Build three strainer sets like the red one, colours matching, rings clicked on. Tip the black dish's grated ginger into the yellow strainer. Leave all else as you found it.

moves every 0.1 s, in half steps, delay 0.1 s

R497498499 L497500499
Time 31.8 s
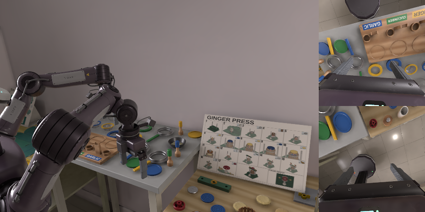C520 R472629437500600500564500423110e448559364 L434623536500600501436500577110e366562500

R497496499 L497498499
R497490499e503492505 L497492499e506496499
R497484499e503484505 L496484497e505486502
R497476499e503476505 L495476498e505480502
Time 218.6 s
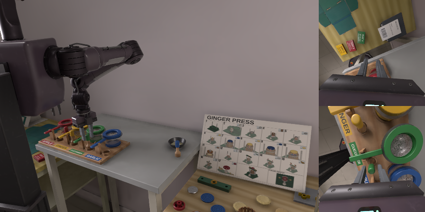C520 R403644537500600500567500574035e468540539 L335639615500600500589500546024e282532578

R530422512496498497506
R557430521496496495500
R582448527495496494500e552454437
R597466526495496494500e553468430
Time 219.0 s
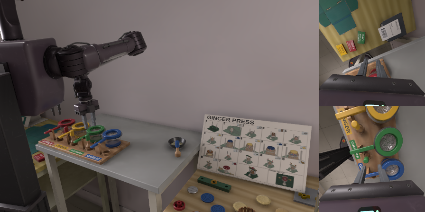C520 R410629540502600498566500575039e475530532 L335639615500600500589500546024e282532578

R603478523496496495500e547482428
R605486515496496493500
R607492510496496493500
R606496504496496493500
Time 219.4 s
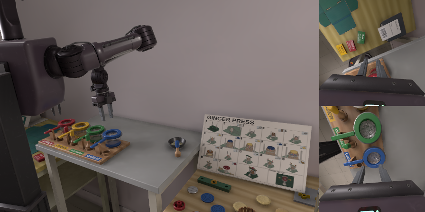C520 R432623545506600495563500577041e486525516 L335639615500600500589500546024e282531578

R606500497495496494500
R607504490495496494500
R605508482496496493500e518510440
R604510476496496493500e514510442
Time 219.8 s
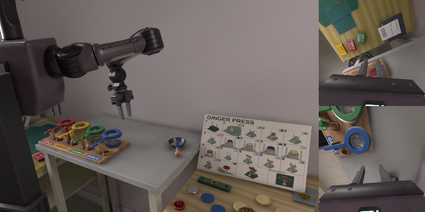C520 R456623545510599491561501579041e493528500 L335639615500600500589500546024e282532578

R601512470496496493500
R598514463496496493500
R597516457496496493500
R594518452496496493500
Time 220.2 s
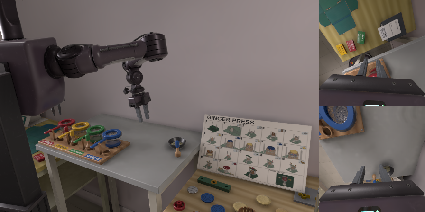C520 R479626539515598489559500581041e496532484 L335639615500600500589500546024e282531578

R588520448496496493500
R585522441496494491500
R580524436496494491500
R573526435496496493500
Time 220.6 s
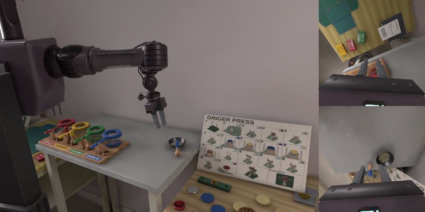C520 R500631528520597486556500583041e495539469 L335639615500600500589500546024e282531578

R565528437496496493500e490510456 Le504502500
R546526449496496493500e495502476
R525522465497498495500e497498490
R510512484
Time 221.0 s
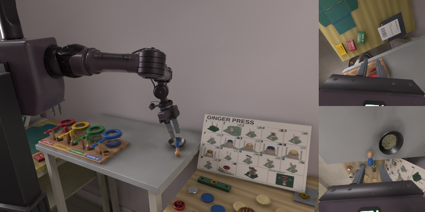C520 R514638515525595484553500585041e493542459 L335639615500600500589500546024e282532578

hold
hold
hold
hold
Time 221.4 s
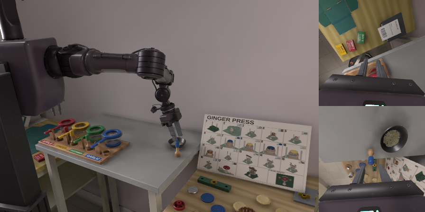C520 R516640513526595484553500585041e492542458 L335639615500600500589500546024e282532578

hold
hold
R493496499
hold
R497498499
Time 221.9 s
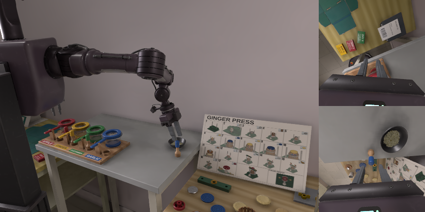C520 R515640513526595484553500585041e492542458 L335639615500600500589500546024e282532578

hold
hold
R498512496
R498524496
R496530497
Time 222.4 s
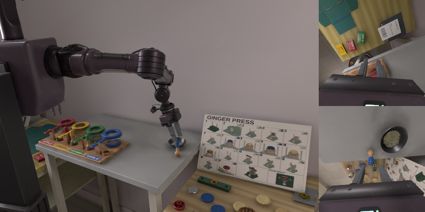C520 R515641513526595484553500585041e493542458 L335639615500600500589500546024e282532578

R496530497
R497524499
R497516499500500500468
R497508499
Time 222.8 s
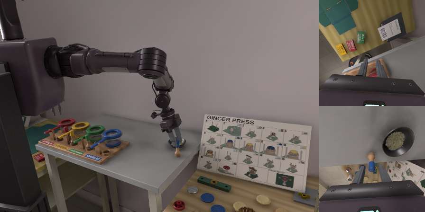C520 R515648513526595484553500585041e493542461 L335639615500600500589500546024e282532578

R497504499
R498500496
hold
hold
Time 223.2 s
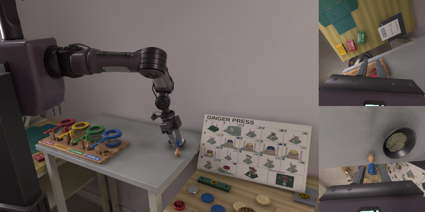C520 R515649513526595483553500585034e494542462 L335639615500600500589500546024e282532578

hold
hold
hold
R493480499499502498500
R482462500499504498500
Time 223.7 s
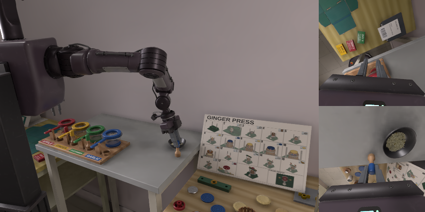C520 R515649513526595483553500585019e494542462 L335639615500600500589500546024e282532578

R450458502500508500500
R418462505500510500500
R401468506500510500500
R399476507500510500500
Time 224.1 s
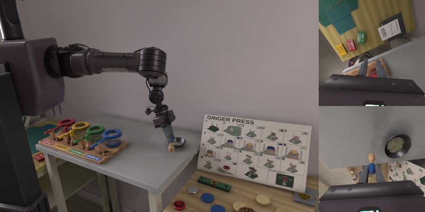C520 R505641513526595482558500582019e493541461 L335639615500600500589500546024e282532578

R420486506500508500500
R448494503499506503500
R462494501499504503500e507496528
R466494499500504500500e506494530
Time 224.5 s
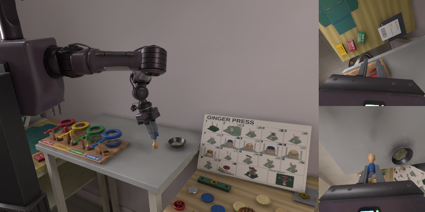C520 R488638515524595481563500578019e495541467 L335639615500600500589500546024e282532578

R464494500
R459492502500504500500
R434490506500508500500e505470569 Le507502501
R406488508500510500500
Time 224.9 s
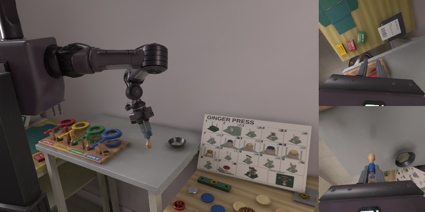C520 R480637515524595480565500576019e496539472 L335639615500600500589500546024e282532578

R393490508500510500500
R387494506498512501500
R387496506499512503500e465486633
R387498506501512502500
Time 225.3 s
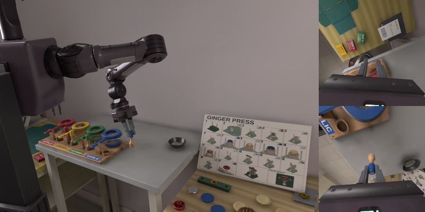C520 R459635518523595478571499571019e494533497 L335639615500600500589500546024e282531578

R391502504501512502500
R398508505501512502500e429500615
R422516505501510502500e437496589
R450520502501508502500
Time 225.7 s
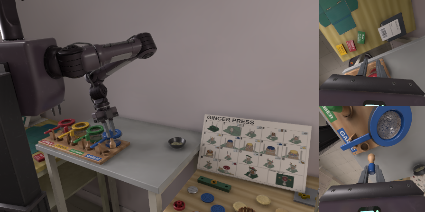C520 R435636519521595476576500564019e482532524 L335639615500600500589500546024e282532578

R474514502
R495504498500502500500
hold
hold
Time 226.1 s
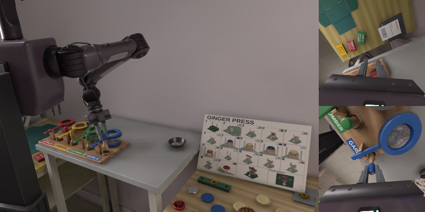C520 R428638520519595475579500562019e476534532 L335639615500600500589500546024e282531578

hold
hold
R502500499
hold
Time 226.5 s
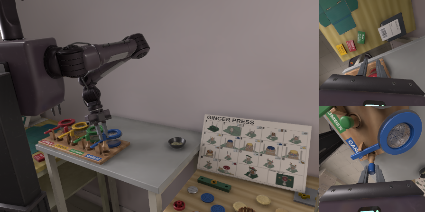C520 R428638520519595475579500561019e476534532 L335639615500600500589500546024e282531578

R504500498
hold
hold
hold
